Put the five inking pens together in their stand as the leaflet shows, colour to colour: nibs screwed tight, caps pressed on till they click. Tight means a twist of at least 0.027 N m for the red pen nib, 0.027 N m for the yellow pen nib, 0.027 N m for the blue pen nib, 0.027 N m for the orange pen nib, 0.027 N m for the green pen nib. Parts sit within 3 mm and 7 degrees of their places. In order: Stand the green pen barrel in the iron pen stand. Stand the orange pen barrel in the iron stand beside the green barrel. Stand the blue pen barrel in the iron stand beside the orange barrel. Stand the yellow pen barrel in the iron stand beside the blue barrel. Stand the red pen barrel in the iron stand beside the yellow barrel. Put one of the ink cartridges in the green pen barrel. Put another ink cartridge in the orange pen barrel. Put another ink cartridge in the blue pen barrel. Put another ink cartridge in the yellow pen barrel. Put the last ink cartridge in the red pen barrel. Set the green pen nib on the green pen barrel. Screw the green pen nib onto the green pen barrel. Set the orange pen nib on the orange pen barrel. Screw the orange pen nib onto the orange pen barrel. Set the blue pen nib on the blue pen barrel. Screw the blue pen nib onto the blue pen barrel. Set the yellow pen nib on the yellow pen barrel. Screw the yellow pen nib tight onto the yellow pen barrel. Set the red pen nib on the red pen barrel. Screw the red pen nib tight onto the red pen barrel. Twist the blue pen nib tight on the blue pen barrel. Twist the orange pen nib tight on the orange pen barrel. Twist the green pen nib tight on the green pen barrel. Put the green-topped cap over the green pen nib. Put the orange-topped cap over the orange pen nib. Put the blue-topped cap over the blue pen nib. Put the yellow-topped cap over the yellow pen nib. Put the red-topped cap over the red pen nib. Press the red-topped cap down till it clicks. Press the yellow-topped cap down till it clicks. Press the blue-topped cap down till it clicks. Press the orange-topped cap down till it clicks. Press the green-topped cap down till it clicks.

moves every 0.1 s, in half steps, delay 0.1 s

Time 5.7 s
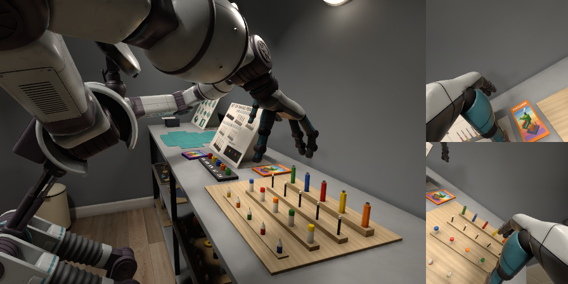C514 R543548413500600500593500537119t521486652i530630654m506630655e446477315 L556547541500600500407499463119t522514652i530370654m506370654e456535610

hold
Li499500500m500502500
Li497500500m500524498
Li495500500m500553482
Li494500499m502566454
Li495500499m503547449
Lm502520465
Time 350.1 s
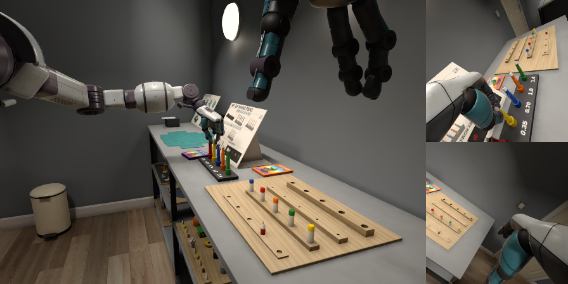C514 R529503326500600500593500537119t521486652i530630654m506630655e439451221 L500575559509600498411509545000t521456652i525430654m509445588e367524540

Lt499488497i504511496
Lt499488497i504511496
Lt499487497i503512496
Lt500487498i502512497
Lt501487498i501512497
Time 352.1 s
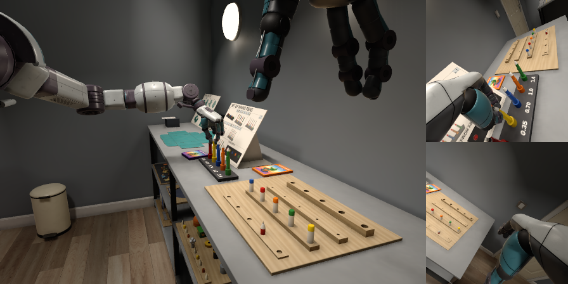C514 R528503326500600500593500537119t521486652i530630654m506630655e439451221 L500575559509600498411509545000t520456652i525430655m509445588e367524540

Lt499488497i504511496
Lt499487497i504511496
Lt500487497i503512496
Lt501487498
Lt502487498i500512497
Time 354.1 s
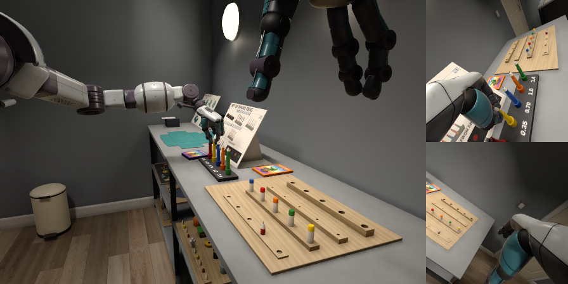C514 R528503326500600500593500537119t521486652i530630654m506630655e439451221 L500575559509600498411509545000t521457653i525430654m509445588e367524540

Lt498487497
Lt498486497i503512496
Li502512496
Lt499486497i502513496
Lt494496499i503504499
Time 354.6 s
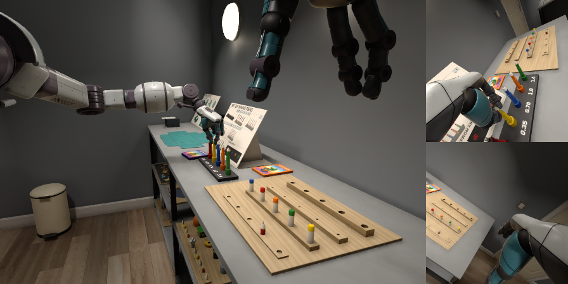C514 R528503326500600500593500537119t521486652i530630654m506630655e439451221 L500575559509600498411509545000t517454653i531432654m509445588e367524540

Lt493499499i504500500
Lt493502500i505496501
L502500500t496503500i503496501
Lt502506500i497494500
Lt509507500i491493500
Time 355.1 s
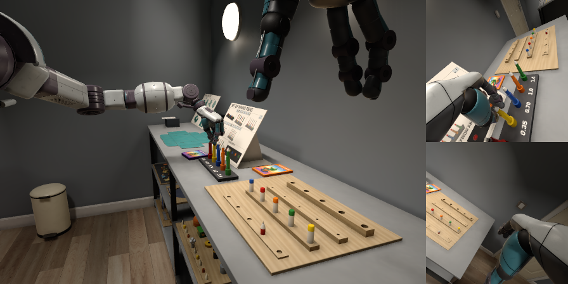C514 R529503327500600500593500537119t521486652i530630654m506630655e439451221 L500575559509600498411509545000t509454652i537432654m509445588e367524540

Lt512507500i488494500
Lt510503500i491498500
Lt506496499i496504499
Lt503490498i500510498
Lt502487497i502512497
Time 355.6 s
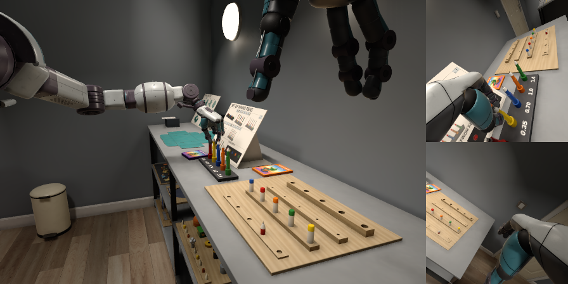C514 R529503326500600500593500537119t521486652i530630654m506630655e439451221 L500575559509600498411509545001t523458652i524428654m509445588e367524540

Lt499489497i502511497
Lt498490497
Lt498489497i503511497
Lt498488497
Lt498488497i504511496
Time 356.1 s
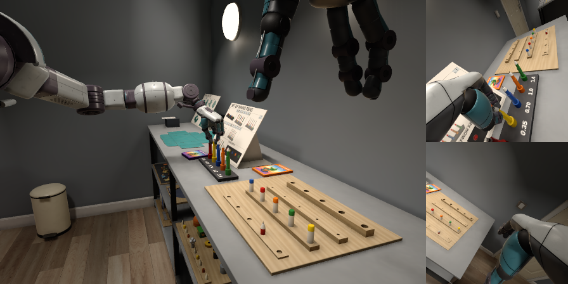C514 R529503326500600500593500537119t521486652i530630654m506630655e439451221 L500575559509600498411509545000t520456652i526430654m509445588e367524540

Lt498487497i504512496
Lt498486497
Li502513496
Lt499488498i500511497
Lt494499500i503499501
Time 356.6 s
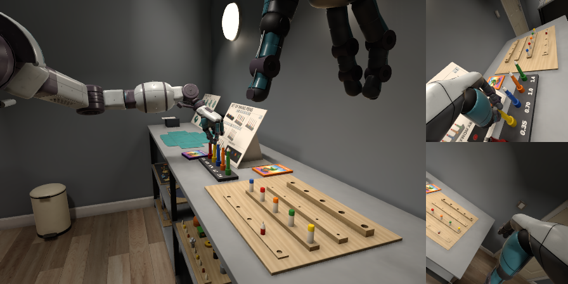C514 R528503326500600500593500537119t521486652i530630654m506630655e439451221 L500575559509600498411509545000t517450652i532439652m509445588e367524540

Lt491503500i505492502
Lt492504500i505491502
Lt499506500i501492501
Lt506508500i494492500
Lt512508500i489493500
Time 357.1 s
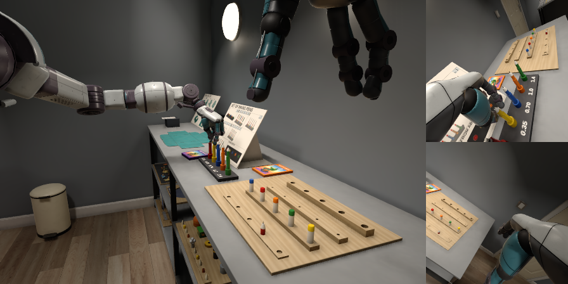C514 R529503326500600500593500537119t521486652i530630654m506630655e439451221 L500575559509600498411509545000t510455652i536430654m509445588e367524540

Lt512505500i490496500
Lt508499500i494502500
Lt504492499i499508499
Lt502487497i501512497
Lt499489497i502512497
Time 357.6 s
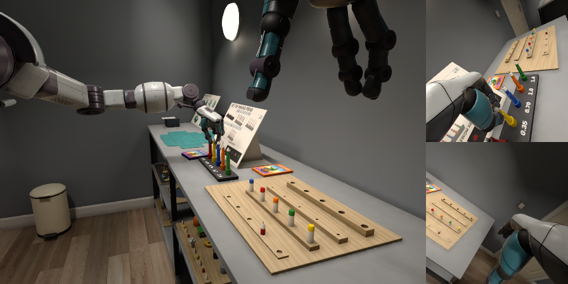C514 R529503326500600500593500537119t521486652i530630654m506630655e439451221 L500575559509600498411509545000t523457652i525429654m509445588e367524540

Lt498490497
Lt498489497
Lt498489497i503511496
Lt498488497i504511496
Lt498487497i504512496
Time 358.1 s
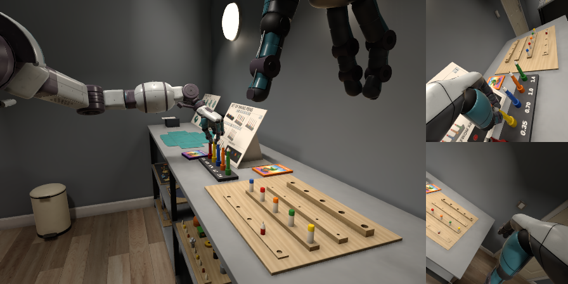C514 R529503326500600500593500537119t521486652i530630654m506630655e439451221 L500575559509600498411509545000t520456652i526430654m509445588e367524540

Lt498486497
Li502513496
Lt498486497
Lt493497499i503502500
Lt492501500i504497501
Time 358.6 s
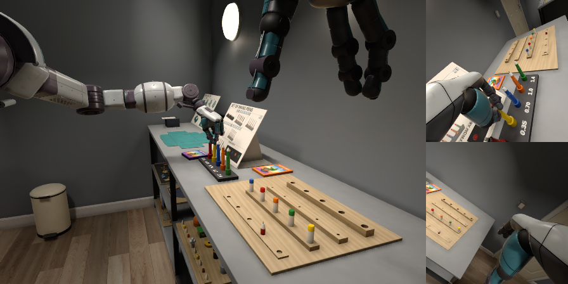C514 R528503326500600500593500537119t521486652i530630654m506630655e439451221 L500575559509600498411509545000t517451652i532439652m509445588e367524540

Lt492503500i506494502
Lt497504500i503494501
Lt504506500i497493500
Lt510508500i490492500
Lt512506500i488494500
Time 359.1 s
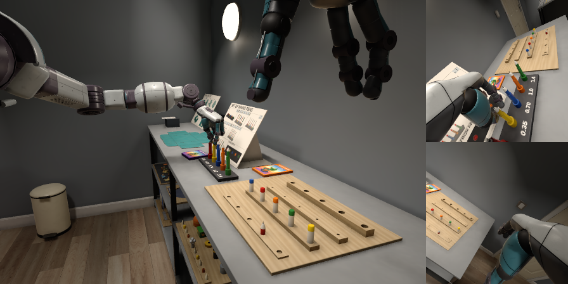C514 R529503326500600500593500537119t521486652i530630654m506630655e439451221 L500575559509600498411509545000t512456652i534429654m509445588e367524540

Lt509502500i492499500
Lt505495499i497506499
Lt503489498i501511498
Lt502487497i502512497
Lt499489497i502511497
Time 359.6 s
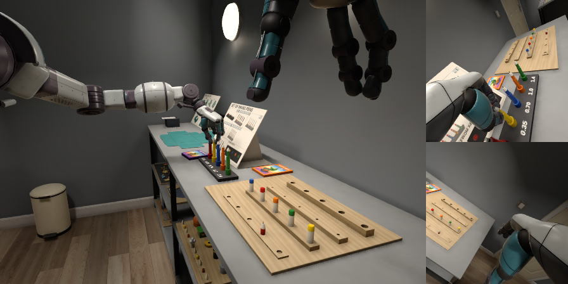C514 R529503326500600500593500537119t521486652i530630654m506630655e439451221 L500575559509600498411509545000t523457652i525429654m509445588e367524540

Lt498490497
hold
Lt499489497i503511496
Lt499489497
Lt499488497i503511496
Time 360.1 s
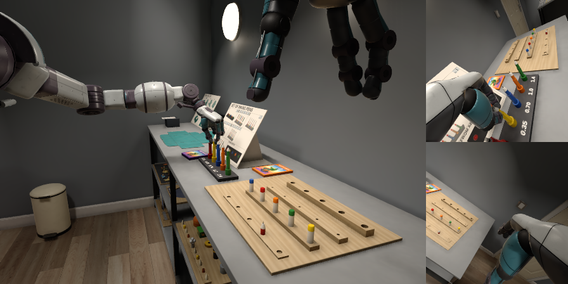C514 R529503326500600500593500537119t521486652i530630654m506630655e439451221 L500575559509600498411509545000t520456652i526430654m509445588e367524540

hold
Lt499488497i502511496
Lt498488497
Lt499492498i501507498
Lt496499499i502501499
Lt493503500i503497500
Lt495503500i502497500
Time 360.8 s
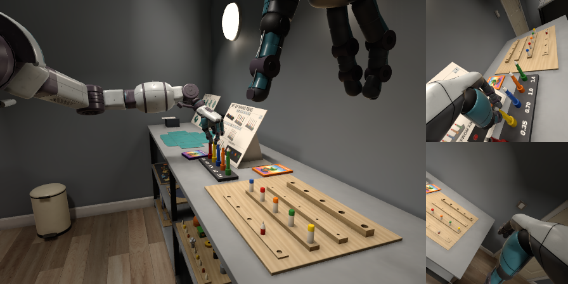C514 R528503326500600500593500537119t521486652i530630654m506630655e439451221 L500575559509600498411509545000t518456653i531430654m509445588e367524540

Lt500504500i499496500
Lt505503500i495497500
Lt506503500i493498500
Lt499500500i501500500
Lt501500500i499499500m500500502
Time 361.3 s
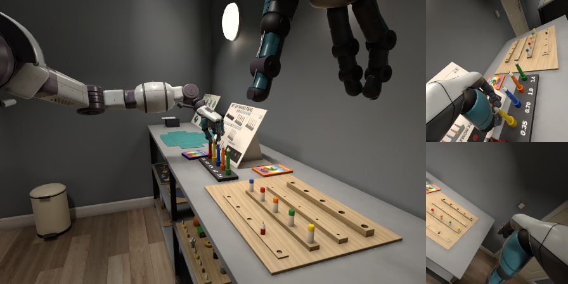C514 R529503326500600500593500537119t521486652i530630654m506630655e439451221 L500575559509600498411509545005t519461653i527425654m509445588e367524540

Lt503500501i497498501m499501505
hold
L500492500t502504500i496495500
L500478500t501506500i498494500
L500458500t500505500
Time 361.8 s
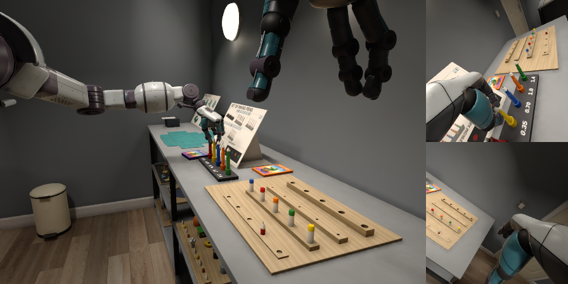C514 R529503327500600500593500537119t521486652i530630654m506630655e439451221 L500574559509600498411509545008t521463653i524422655m508446593e367523541

L500446500e499474508
L501442490
L506448471500502500500
L512462441500504500500
L518478412500508502500
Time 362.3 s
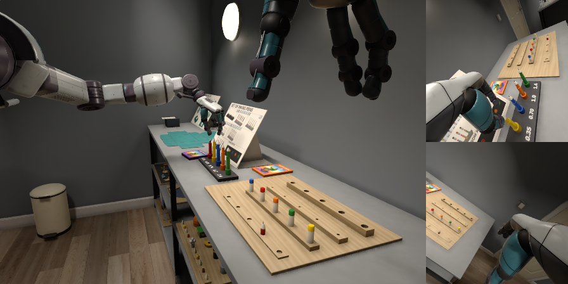C514 R528503327500600500593500537119t521486652i530630654m506630655e439451221 L501562555509600499411509546014t521466653i523418655m508446593e367519542

L523490392500510502500
L524498382500512502500
L524504382500512502500e521510495
L524506382500512502500e527510494
L524506384498512500500e531512492
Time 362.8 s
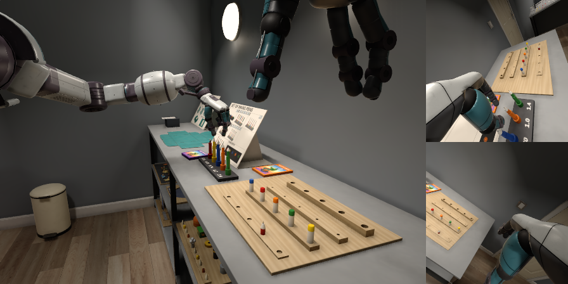C514 R529503326500600500593500537119t521486652i530630654m506630655e439451221 L506560528507600498416507553014t521466653i523418655m508446593e372521541

L524508384498512500500e536518491
L524510382500514500500e542522488
L526510384500514502500e548522486
L526510382500512502500
L524512384500512502500
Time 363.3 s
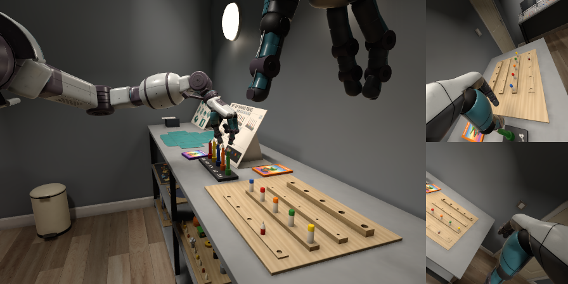C514 R528503326500600500593500537119t521486652i530630654m506630655e439451221 L512562499506600498422506562014t521466653i523418655m508446593e383526538

L524512384500512500500
L524512384498514500500
L524514382498514502500e564520472
L524514384500512502500
L524514384500512502500
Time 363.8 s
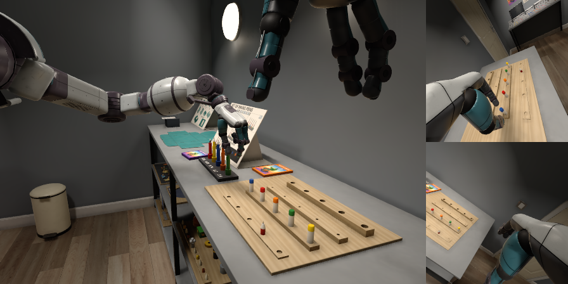C514 R528503327500600500593500537119t521486652i530630654m506630655e439451221 L518565469504600497429505571014t521466653i523418655m508446593e398532531

L524516384500512500500
L524516384500512500500
L524518384500512500500e571520455
L524518384500512502500e571518453
L524518386500512500500e570518449
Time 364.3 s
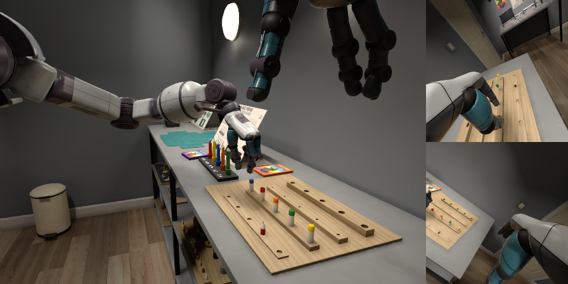C514 R528503327500600500593500537119t521486652i530630654m506630655e439451221 L524569440503600497437504578014t521466653i523418655m508446593e416537520

L524524386500512500500e566522442
L522528386500510500500e563522440
L520532396500506500500e556524441
L516536413500504500500e543524449
L512534439498504500500e527520461
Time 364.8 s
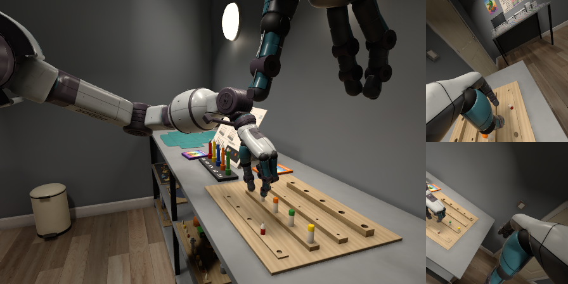C514 R529503326500600500593501537119t521486652i530630654m506630655e439451221 L529576412502600498444503582014t521466653i523418655m508446593e431543506

L509530465e513516476
L504522484
L501516494
L500508498500502498500
hold
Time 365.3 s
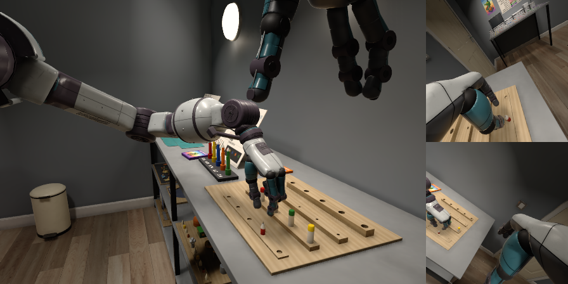C514 R528503327500600500593500537119t521486652i530630654m506630655e439451221 L531582405502600497445504583014t521466653i523418655m508446593e433546502

hold
hold
hold
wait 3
L500514500
L500532500500500502500
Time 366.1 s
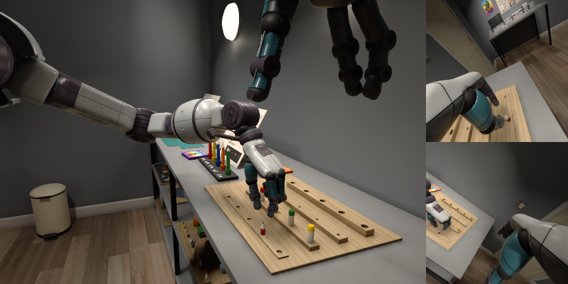C514 R529503326500600500593500537119t521486652i530630654m506630655e439451221 L531583405502600497446504584014t521466653i523418655m508446593e432546502

L500552500
L502560500
L500556500
L500542500
L500520500
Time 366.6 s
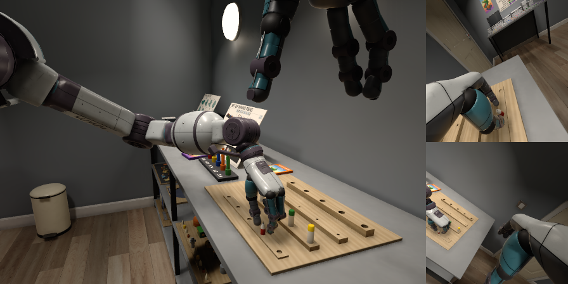C514 R529503327500600500593500537119t521486652i530630654m506630655e439451221 L531595405501600497445503584014t521466653i523418655m508446593e430551500

L498508500
L500500500
hold
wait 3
Lt500495500i500505500
Lt500494500i501506500
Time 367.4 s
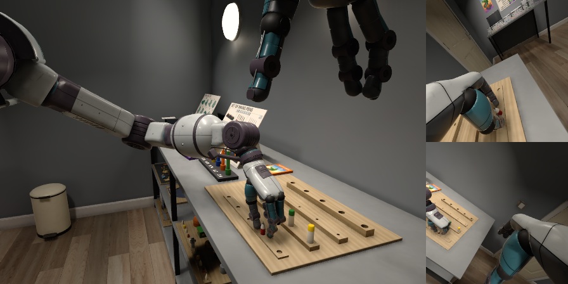C514 R528503326500600500593500537119t521486652i530630654m506630655e439451221 L531597405501600497445503584013t521466653i523419655m508446593e430552500

Lt500494500i501507500
Lt500495500i501507500
Lt500495500i501506500
Lt500495500i501507500
Lt500495500i501507500
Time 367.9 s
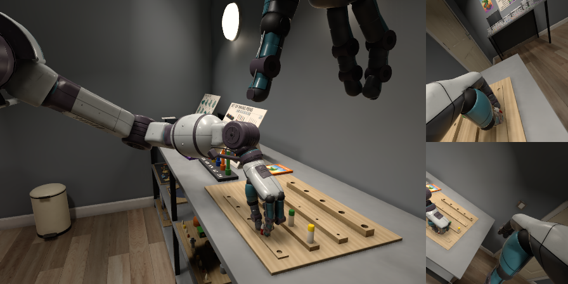C514 R528503326500600500593500537119t521486652i530630654m506630655e439451221 L531596405501600497445503584001t521458654i524429656m508446593e430552500

Lt500497499i500504499
Lt501493497i501507496m501500497
Lt501489496i501511495m501501496
L500492502t502488496i502509495m500500496
L499476504t502487497i502511497m500500496
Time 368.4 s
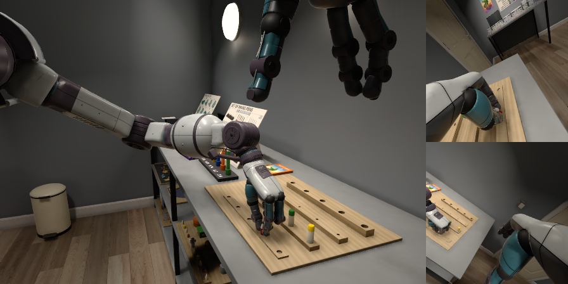C514 R529503326500600500593500537119t521486652i530630654m506630655e439451221 L531596405501600497445503584000t521457653i524431655m509446589e430552500

L498454518500498500500m500500496
L490440545500496500500i502512496m500500496
L484436575500494500500e470462555
L479444594500494500500m500500496e457462563
L478452604500492500500e449466562
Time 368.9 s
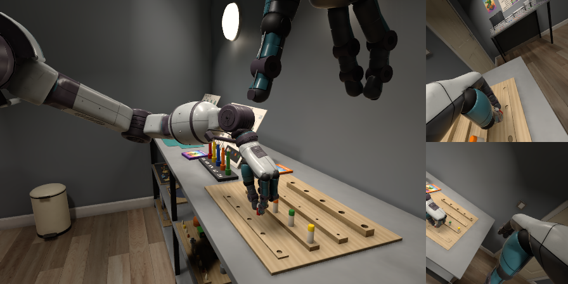C514 R529503326500600500593500537119t521486652i530630654m506630655e439451221 L528583418502600497443504582000t520456653i525430655m509446584e425545510

L475462608500490502500m500500496e444472559
L477464610500490502500e440470556
L477466608500490502500t503489497m500499498
L477466610500490500500
L475472610500488500500
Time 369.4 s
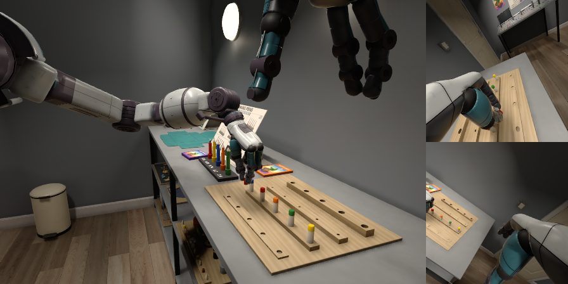C514 R529503326500600500593500537119t521486652i530630654m506630655e439451221 L523574445502600497436504576000t521456653i525430655m509445579e410538523

L475472612500488502500
L477474612502490502500
L477474612502490502500e443466537
L477476610500490500500e441466534
L477474612500488500500
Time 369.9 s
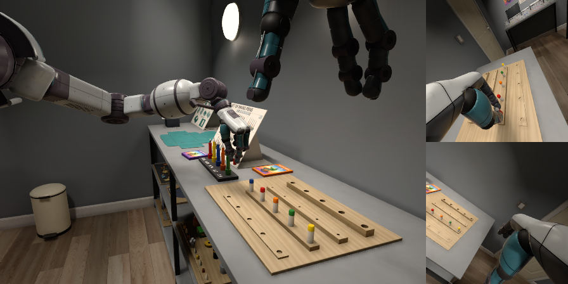C514 R529503326500600500593500537119t521486652i530630654m506630655e439451221 L517567473502600497429504570000t521456653i525430655m509445579e394530533

L475476612500488500500
L475476612500490500500
L475480612500490502500
L477480612502488502500t504488496i501512496m500499499e457470518
L477480612502488502500e459470517
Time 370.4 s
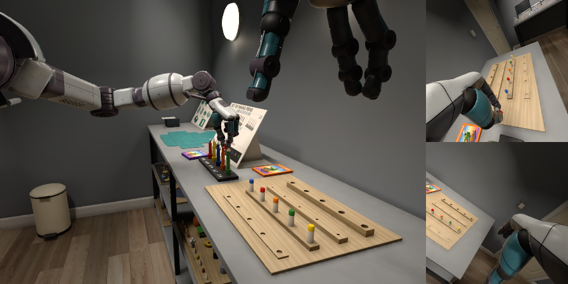C514 R529503327500600500593500537119t521486652i530630654m506630655e439451221 L510561502502600497422503563000t521456653i525430655m509445579e381524539

L477478612502490500500e462472515
L476480614500490500500
L475482614500490500500
L474486614500488500500
L475488614502488500500
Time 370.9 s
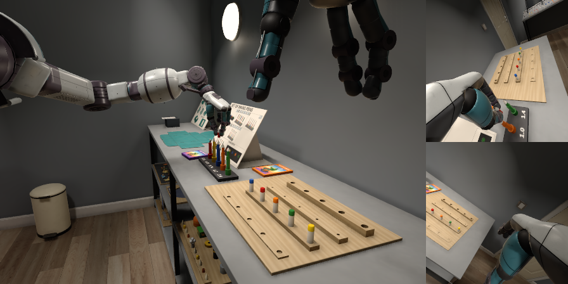C514 R529503327500600500593500537119t521486652i530630654m506630655e439451221 L504557530502600497417504555000t522456653i524430655m509444578e372519541

L477490612502490500500e483482506
L476492614502490500500e489484505
L476498614500492500500e495486503
L475508610500492502500
L478518604502494502500
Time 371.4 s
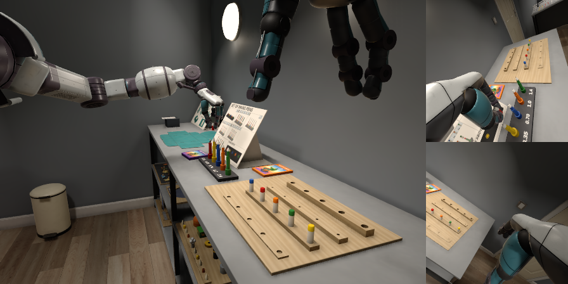C514 R528503326500600500593500537119t521486652i530630654m506630655e439451221 L498555559503600497413504548000t522456653i524430655m509444578e370516542

L482530584502494500500
L488542561
L493546535
L498538516502498500500
L499526504
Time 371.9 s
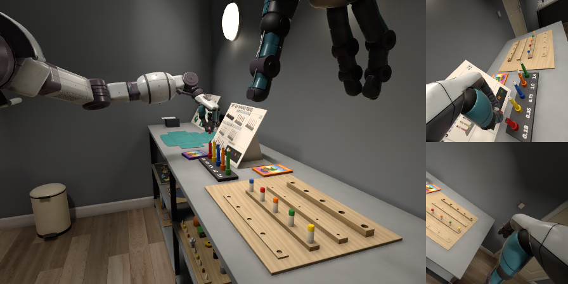C514 R529503327500600500593500537119t521486652i530630654m506630655e439451221 L495565573503600497411504546000t522456653i524430655m509444578e372518541

L500514502
L498506500
hold
L500502500
hold
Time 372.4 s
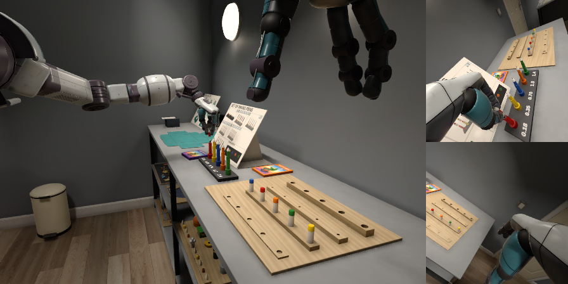C514 R528503326500600500593500537119t521486652i530630654m506630655e439451221 L495567573503600498411503545000t522456653i524430655m509444578e372519541

hold
hold
Lt502489497
hold
hold
L500502500500500498500
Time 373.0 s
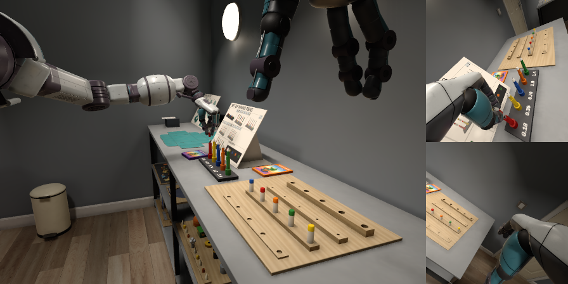C514 R529503326500600500593500537119t521486652i530630654m506630655e439451221 L495567573503600498411503545000t521456653i524430655m509444578e372519541

L500504502499500492500
L498508502499500490500
L498510502
L500512500
L502512500
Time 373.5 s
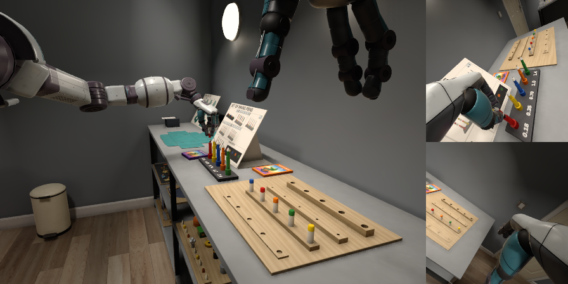C514 R528503327500600500593500537119t521486652i530630654m506630655e439451221 L495569573508600498411508545000t521456653i524430655m509444578e369520541

L502514500
L500512500
L500512500
L500510500e498496502
L500510500
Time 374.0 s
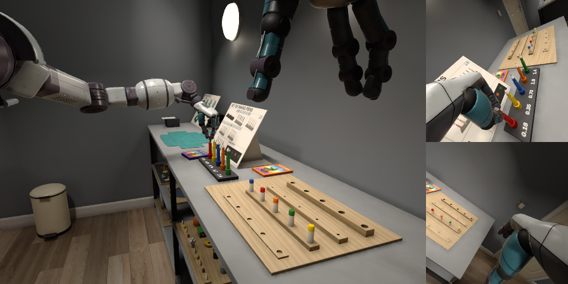C514 R528503327500600500593500537119t521486652i530630654m506630655e439451221 L495572573507600497411508545000t521456653i524430655m509444578e370521541

L500510502
L500510500
L500508500
L500506500
hold
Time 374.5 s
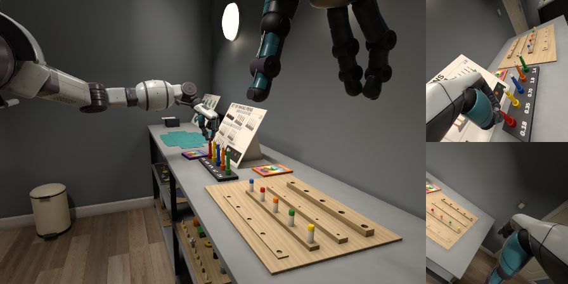C514 R529503327500600500593500537119t521486652i530630654m506630655e439451221 L495574573507600498411508545000t521456653i524430655m509444578e370522541

L500502500
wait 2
Lt501496499i501504499m500500501
Lt500504500i501496500m500500503
Lt500505500i501496500m500500504
Li500497500
Li499498500m500500503
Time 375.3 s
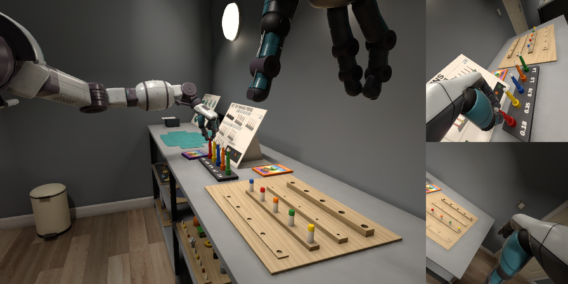C514 R529503326500600500593500537119t521486652i530630654m506630655e439451221 L495574573507600498411508545004t521460653i525427655m509444582e370522541

Lt501501500
Lt501499500i499501500
Lt501495499i500505499m500500501
Lt501489498i501510498m500500502
Lt502487498i502513498
Lt499489498i502512498
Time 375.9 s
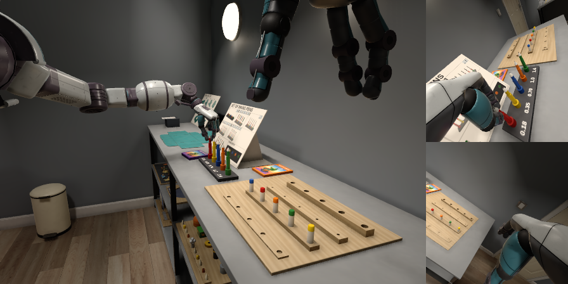C514 R529503326500600500593500537119t521486652i530630654m506630655e439451221 L495574573507600498411508545000t522457653i524429655m509444585e370522541

Li502512497
Lt498489497i502511496
Lt498488497i503511496
L500502500t498487497i504511496m500500501
Lt499486497i504512496
